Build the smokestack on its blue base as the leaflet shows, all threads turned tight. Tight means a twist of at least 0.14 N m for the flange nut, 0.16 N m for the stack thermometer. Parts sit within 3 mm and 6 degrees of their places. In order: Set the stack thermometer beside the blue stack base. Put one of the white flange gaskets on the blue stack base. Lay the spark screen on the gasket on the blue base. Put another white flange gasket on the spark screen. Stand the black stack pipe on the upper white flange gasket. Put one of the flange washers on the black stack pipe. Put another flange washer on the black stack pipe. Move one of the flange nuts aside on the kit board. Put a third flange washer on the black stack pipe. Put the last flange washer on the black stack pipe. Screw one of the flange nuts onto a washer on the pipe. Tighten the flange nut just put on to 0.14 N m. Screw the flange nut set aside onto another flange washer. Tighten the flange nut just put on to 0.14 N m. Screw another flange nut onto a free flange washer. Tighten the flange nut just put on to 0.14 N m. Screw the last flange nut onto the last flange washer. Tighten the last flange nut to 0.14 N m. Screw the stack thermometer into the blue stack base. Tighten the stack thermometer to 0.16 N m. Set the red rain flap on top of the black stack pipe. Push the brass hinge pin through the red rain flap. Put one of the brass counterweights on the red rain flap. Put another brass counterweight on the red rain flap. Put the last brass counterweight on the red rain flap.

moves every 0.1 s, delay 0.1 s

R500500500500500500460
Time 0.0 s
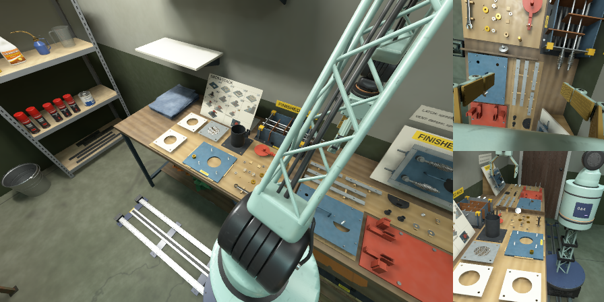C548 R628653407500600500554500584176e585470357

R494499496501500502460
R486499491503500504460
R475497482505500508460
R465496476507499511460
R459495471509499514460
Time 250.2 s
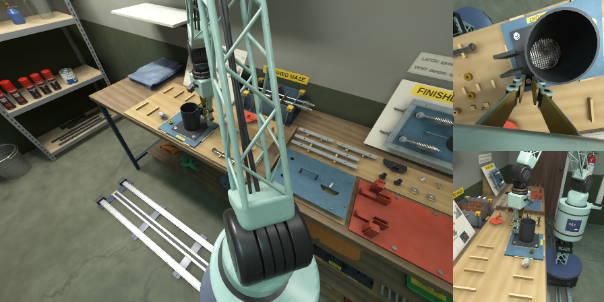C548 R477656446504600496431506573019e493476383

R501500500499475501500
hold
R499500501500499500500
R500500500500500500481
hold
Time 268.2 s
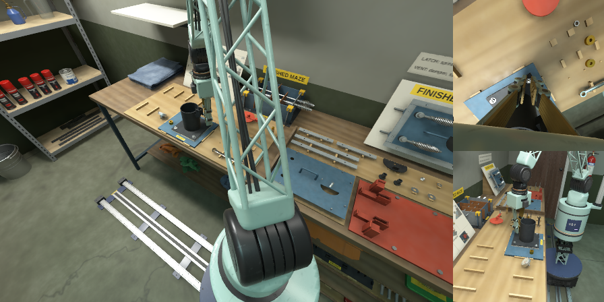C548 R477657446503600496527495404012e493476383

hold
hold
R500500500500500500500
hold
hold
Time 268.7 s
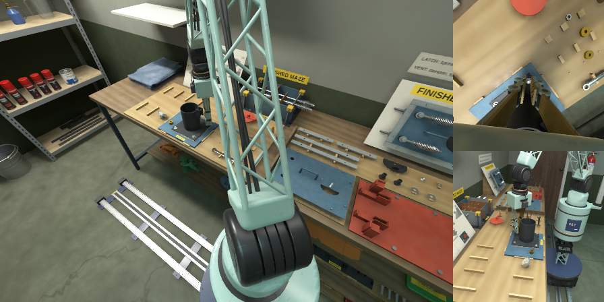C548 R477657446504600496521495402012e493476383

hold
R500500500500500500510
R500500500500501500507
R501500500
hold
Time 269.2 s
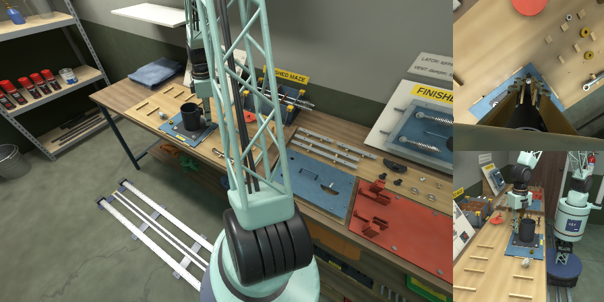C548 R477657446504600496520496402019e493476383

R500500500500500501500
R500500500
R501500500502500502500
R500499500503500503500
R500498499503499503500
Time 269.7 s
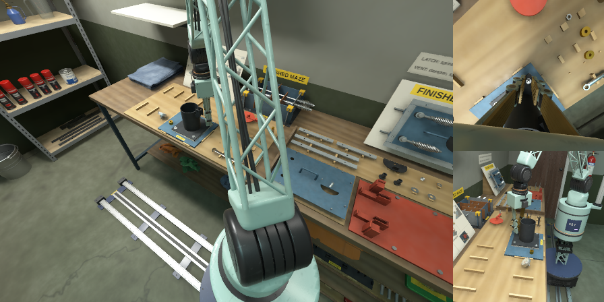C548 R478657446502600498520497402019e494475382

R500499499502487502500
R500500500501472501500
R500500500500462501500
R500500500500459500500
R500500500500459500500
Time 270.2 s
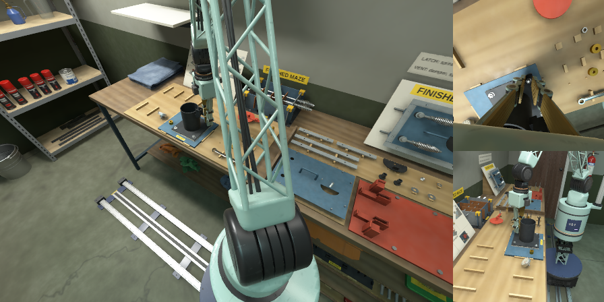C548 R478656445499600500558501419019e495474381

R500500500500459500500
R500500501500459500500
R500500500500458500500
R500500500500458500500
R500501500501459500500
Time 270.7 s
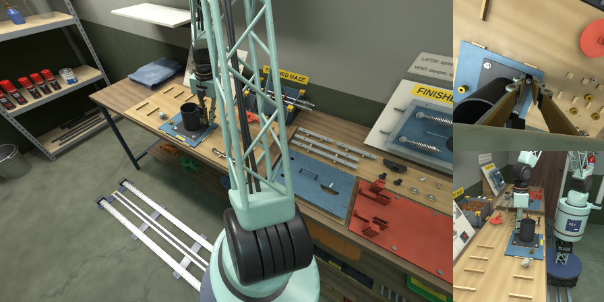C548 R478656445499600500598501481019e495474382

R500500500501459500500
R500500500500459500500
R500500500500459500500
R500500500500461500500
R500500500500474500500
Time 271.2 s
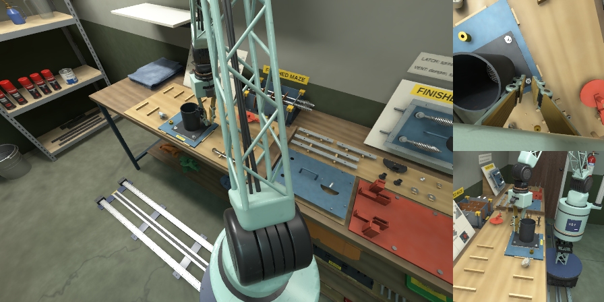C548 R478656445499600500585501553019e495474382

R500500500500489500500
hold
hold
R500500500500501500481
hold
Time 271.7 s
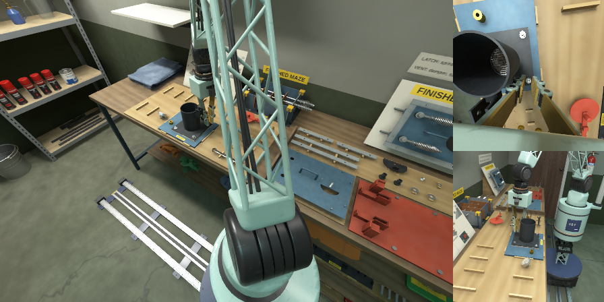C548 R478656445499600500574501567019e495474382

hold
hold
hold
hold
R500500500500501500500
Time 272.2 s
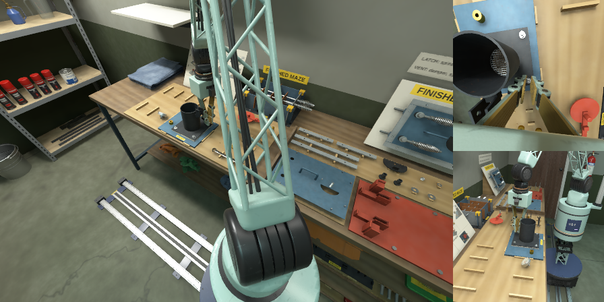C548 R478656445499600500575501566012e495474382

R500500500500511500500
R500500500500523500500
R500500500500526500500
R500500500500521500500
R500500500500513500500
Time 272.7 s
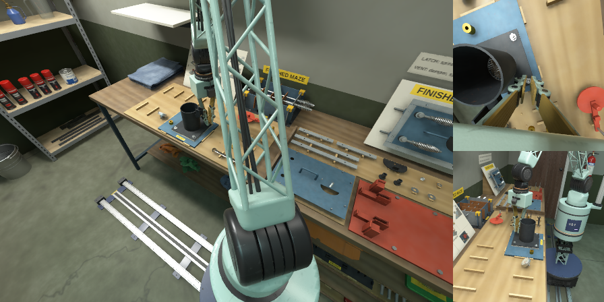C548 R478656445499600500590501544012e495474382

hold
hold
R500500500500514500500
R500500500500526500500
R500500500500526500500
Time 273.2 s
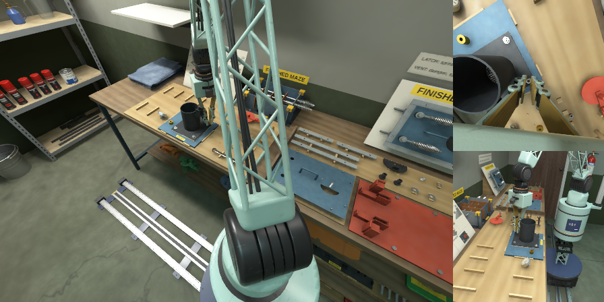C548 R478656445499600500596501526012e495474381

R500500500499520500500
R500500500499512500500
hold
hold
R500500500501502500510
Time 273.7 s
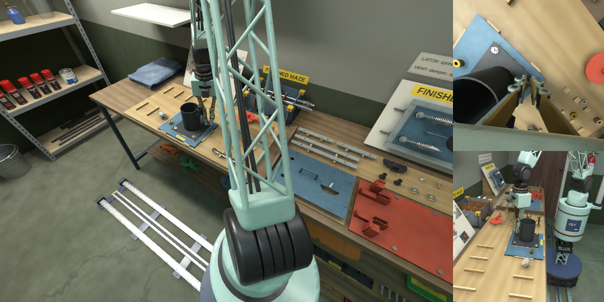C548 R478656445499600499600501504012e495474382

R500500500501502500506
hold
hold
hold
hold
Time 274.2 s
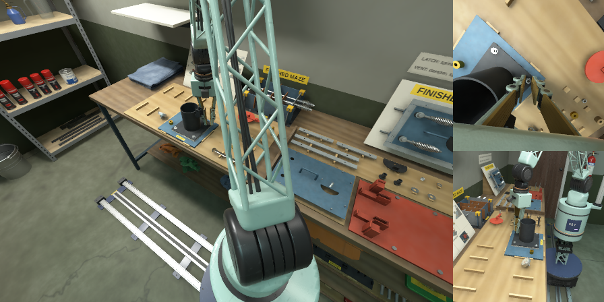C548 R478656445499600500600501502018e495474381

R503488500
R508478498500498500506
R522478495500487500500
R536488493500476500500
R548497490499469500500
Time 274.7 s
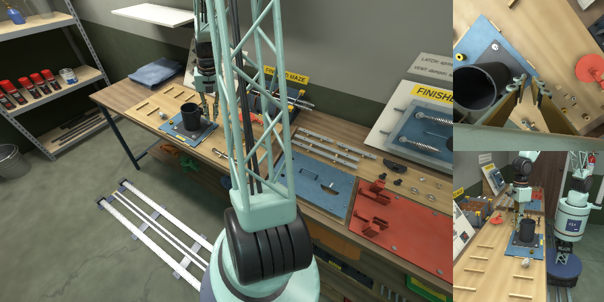C548 R486649444499600501598501520024e501469376

R553500488499467499500
R554502489500467499500
R554503488500468499500
R552502488500468498500
R547505490500469498500
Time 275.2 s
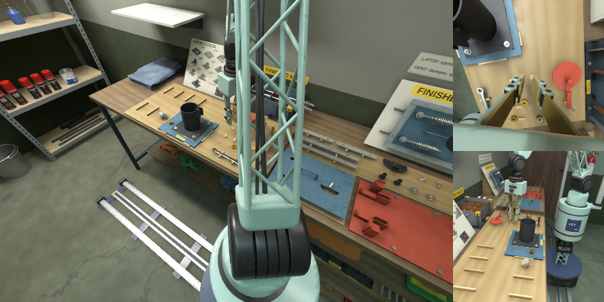C548 R513650438498600501570501571024e518466374

R536507492500476498500
R521511495500488498500
R508512499
R502509500
hold
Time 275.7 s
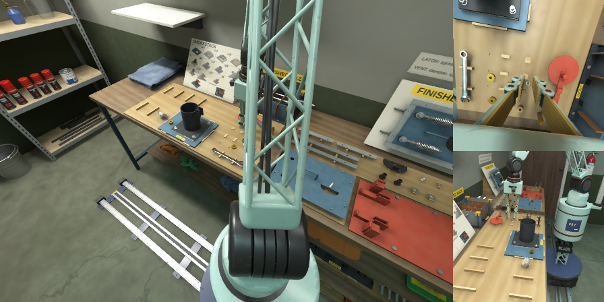C548 R524654436499600501553500585024e524468376

R500501499
R500501500
hold
hold
hold
R502502499500494500496
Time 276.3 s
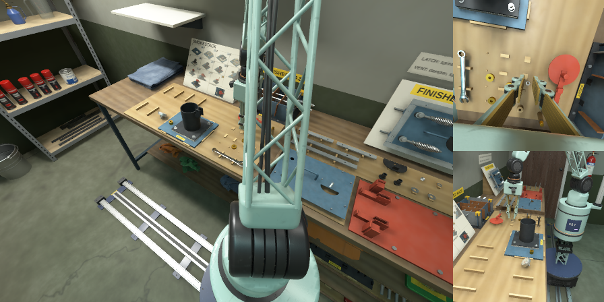C548 R524654436500600501553500585024e523468377

R504504497500487500500
R507506496499480500500
R508507495499476499500
R507509496500479499500
R505511497500485500500
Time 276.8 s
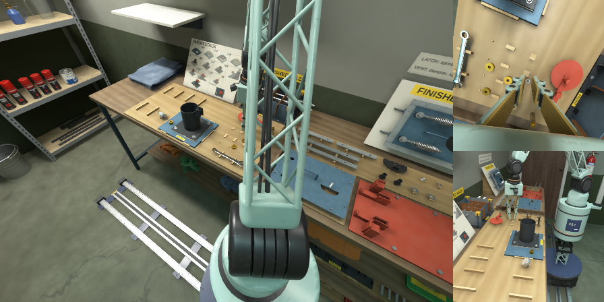C548 R527657434500600500525500597020e525469379

R503512499500493500500
R501511501500498500480
R499507500
hold
hold
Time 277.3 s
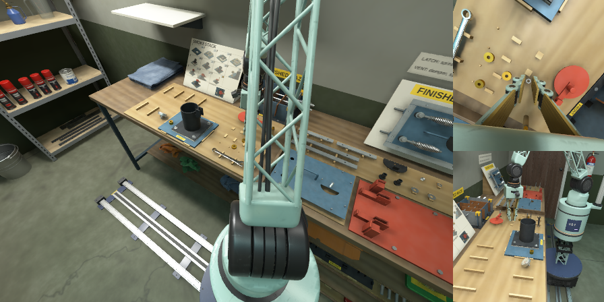C548 R528662434500600500515500599018e526472382

hold
hold
hold
hold
R495490497500499500500
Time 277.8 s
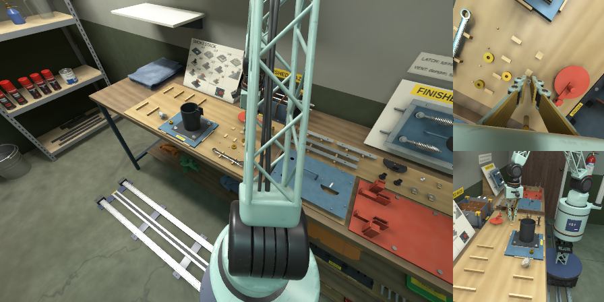C548 R528662434500600500516500599012e526472382

R488481493500496500500
R470482484500486500500
R455492476500477500500
R444497470499472500500
R442496467499471501500
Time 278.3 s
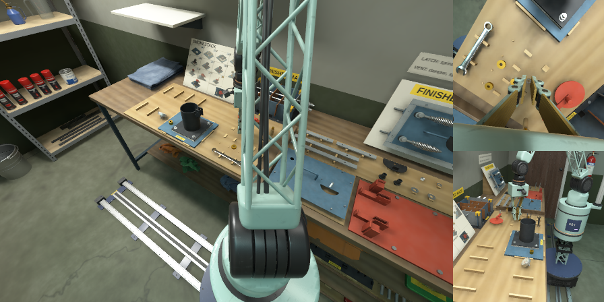C548 R514656426501600501492500600012e514465373

R441496467498471502500
R441496468498471502500
R441496468498471502500
R441496468498471502500
R440497473498470503500
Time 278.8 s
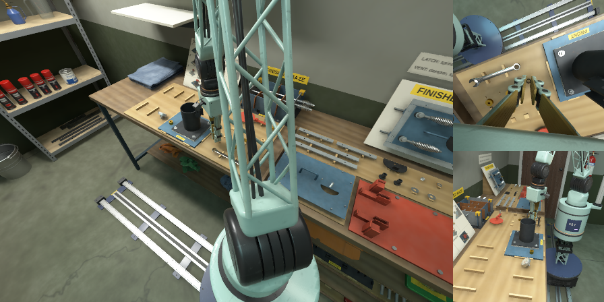C548 R484654409503600501443501582012e494461362

R438496479498470503500
R436497488498471502500
R435496498498472502500
R440496515498470502500
R447496532498467503500
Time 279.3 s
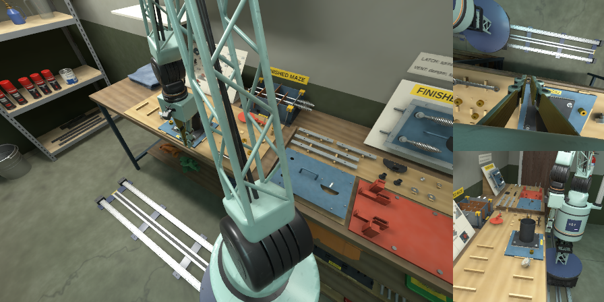C548 R455652402503600501412502547012e478462356

R462497549498467503500
R477497560499469503500
R487497563500471503500
R491499557501474503500
R494504538503484502500
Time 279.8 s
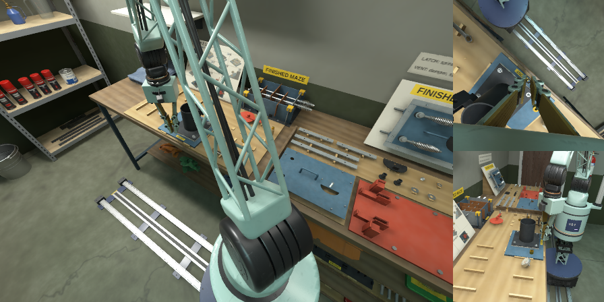C548 R436650428501600498401501487012e471473370

R497510519503494501500
R499509507
R500506504
hold
hold
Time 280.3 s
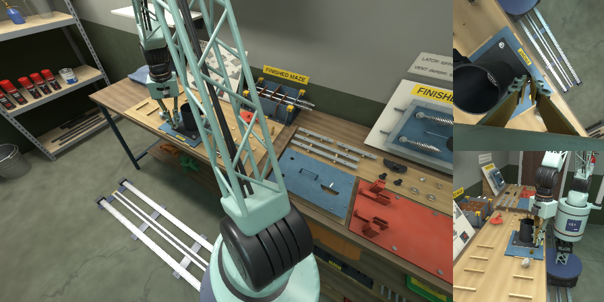C548 R434653436500600500403500477012e470476373

hold
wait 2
R500501500
R501502501
R501503501
R501503500
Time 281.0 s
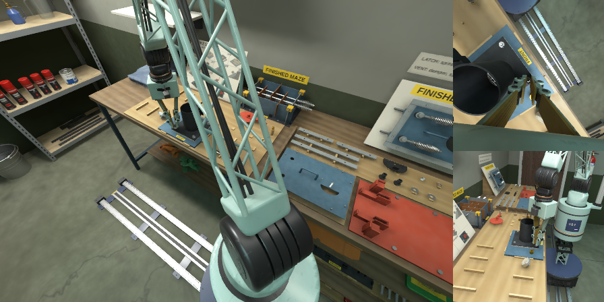C548 R435654437500600500403500477012e470476374

R500504500
R500505500
R500505500
hold
R500500500
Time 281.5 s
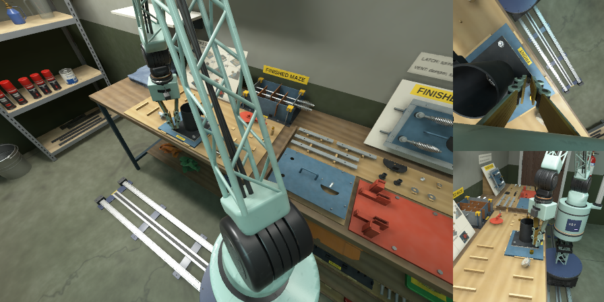C548 R435655437500600500403500477012e469477375

hold
hold
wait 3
R500500499500516500500
R500500499500533500500
R500500500500541500500
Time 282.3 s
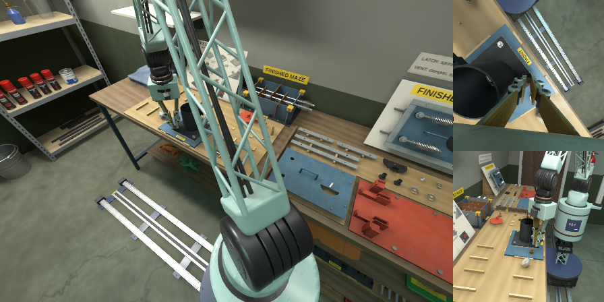C548 R435655437500600500400500492012e469477374

R500500500500542500500
R500500500500542500500
R500500499500541500500
R500500500500541500500
R500500500500542500500
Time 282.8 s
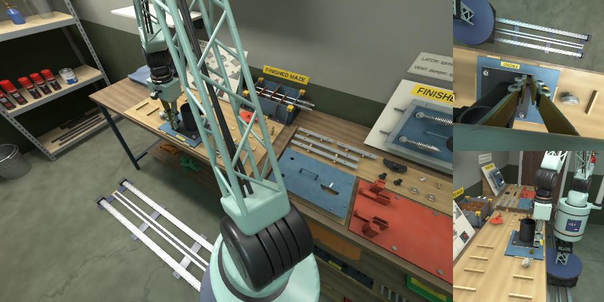C548 R435655437500600500418500557012e470477374

R500500500500542500500
R500500500500541500500
R500500500500541500500
R500500500500541500500
R500500500500541500500
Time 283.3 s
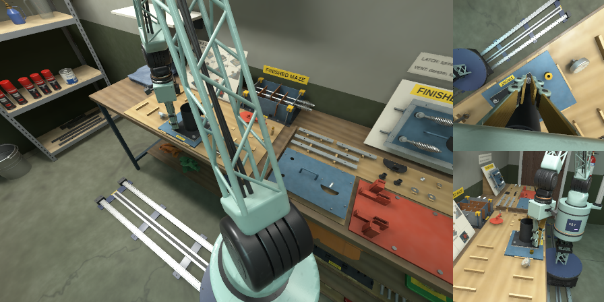C548 R435655436500600500488500599012e470477375

R500500500500541500500
R500500500500541500500
R500500500500541500500
R500500500500541500500
R500500500500541499500
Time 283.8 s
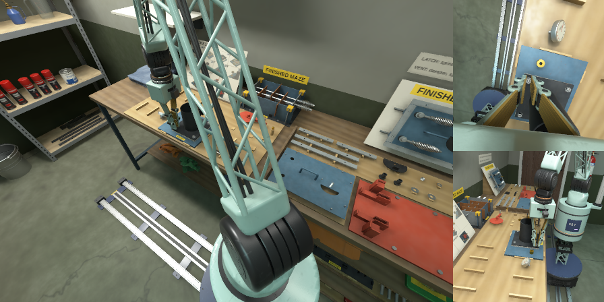C548 R435655436500600500553500585012e470477375

R500500500500541500500
R500500500500541500500
R500500500500541500500
R500500501500542500500
R500500501500542500500
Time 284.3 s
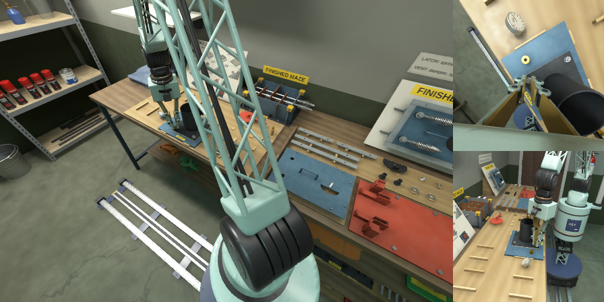C548 R435655436500600500598500519012e470477375

R500500501500541500500
R500500500501541500500
R500500500501542500500
R500500500500541500500
R501500501500541500500
